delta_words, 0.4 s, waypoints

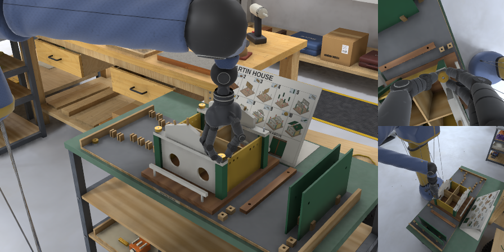R 82 771 1211, 0 100 -1, -94 -1 -35, 17, tips 0 -18 176, 15 20 178, -15 23 178. Base. Camera 968, -1 49 87, 100 3 0

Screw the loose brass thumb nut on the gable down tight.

R left 2 away 4 ccw 44 open 3t500498500i500501500m500500500 B500500500
